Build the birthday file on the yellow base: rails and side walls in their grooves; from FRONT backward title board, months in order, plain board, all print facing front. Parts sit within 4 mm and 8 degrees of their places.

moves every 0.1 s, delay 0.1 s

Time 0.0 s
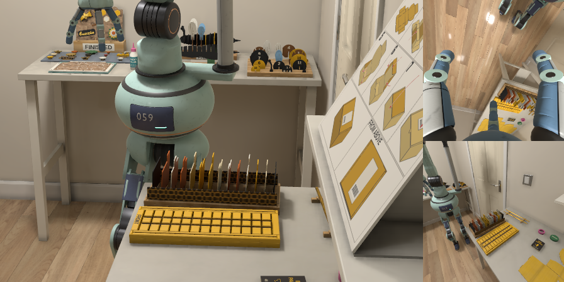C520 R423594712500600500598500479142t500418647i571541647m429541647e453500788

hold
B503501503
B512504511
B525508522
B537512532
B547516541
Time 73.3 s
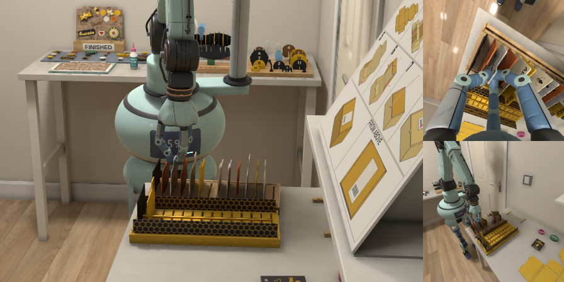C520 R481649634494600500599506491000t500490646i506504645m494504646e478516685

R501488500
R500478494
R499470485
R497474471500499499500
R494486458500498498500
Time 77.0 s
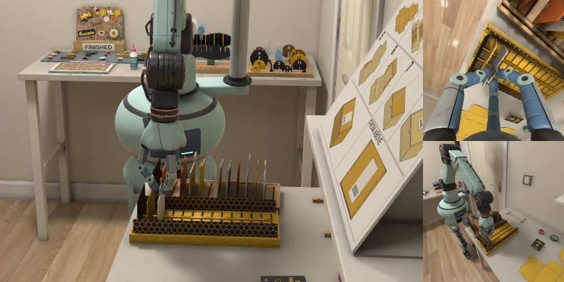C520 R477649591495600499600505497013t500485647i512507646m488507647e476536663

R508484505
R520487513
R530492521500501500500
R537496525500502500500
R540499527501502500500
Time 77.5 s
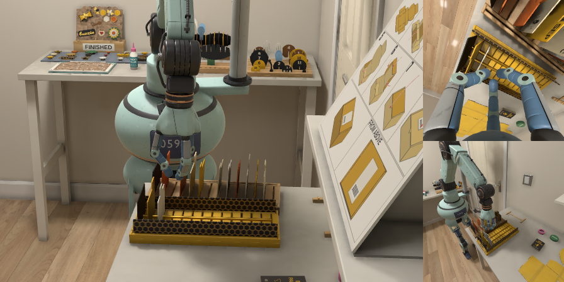C520 R486643598495600498600505495014t500485647i512507647m487507647e479530669

R542499527
R541499527501501500500
R541500528501502500500
R539500526
R538500525501501500500
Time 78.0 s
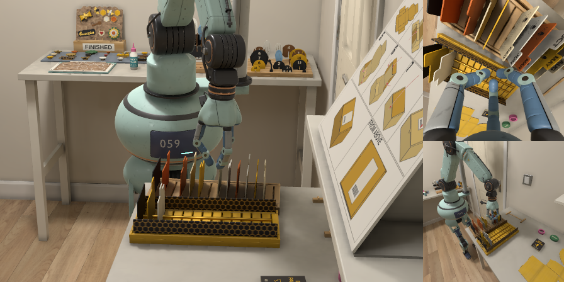C520 R510642615495600499600505492014t500485647i513507647m487507647e490523678

R531501521501501500500
R522503515
R511503507
R504502502
hold
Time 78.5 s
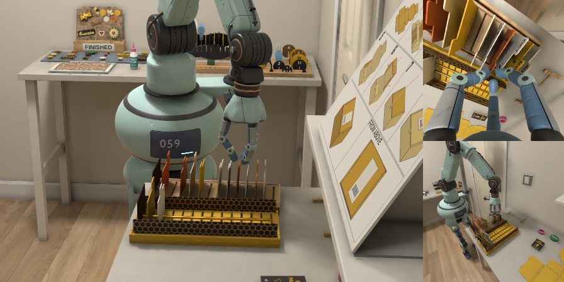C520 R520643622494600500599506491014t500485647i513507647m487507647e494522680

R500500500
hold
R500503500500501500500
R499509500
R499513500
R499513500
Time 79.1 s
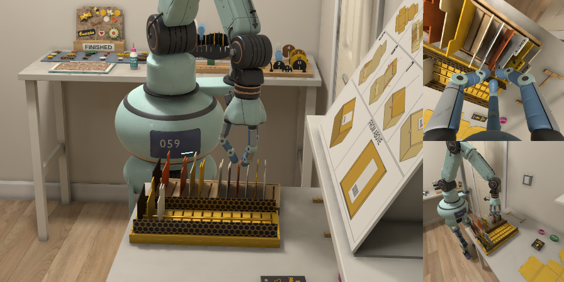C520 R520645622494600500599506491014t500485647i513507647m487507647e495523679

R500510500
hold
hold
hold
Rt500505500i496497500m505497500
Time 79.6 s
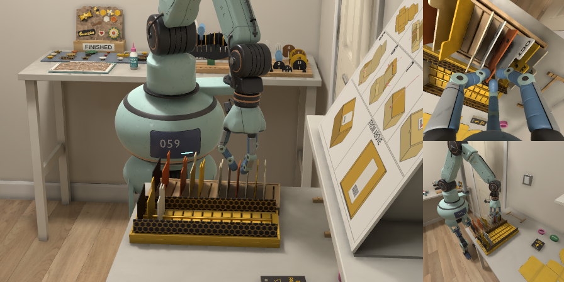C520 R520649622494600500599506491014t500485647i513507647m487507647e496525678

hold
Rt500505500i496497500m505497500
Rt500505500i495497500m505497500
Rt500500499i495497500m505497500
Rt500506496i493496495m508495495
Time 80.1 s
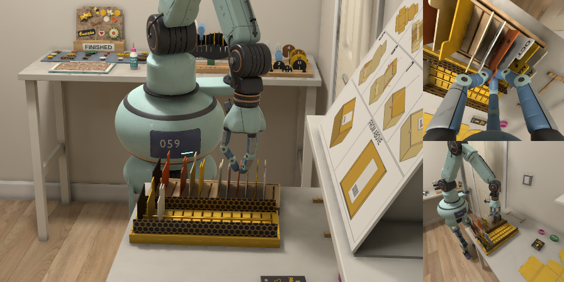C520 R520649622494600500599506491003t500489647i508505648m493505648e496525678

Rt500512493i486492490m514491489
Rt500517491i481489485m519488484
R500496500m518489486
R500487500
R501474500
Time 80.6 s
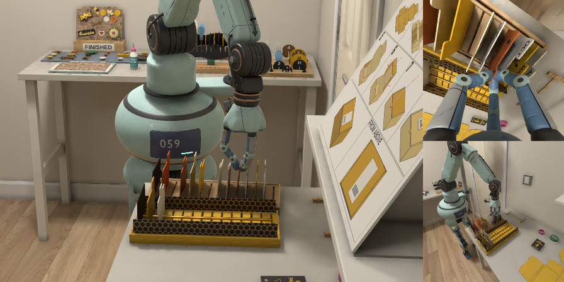C520 R520648622494600500599506491000t500491646i506504646m495504646e495525678

R502461500m518489486
R499454496
R492451490500500499500
R482458481500499499500
R472470472500499499500
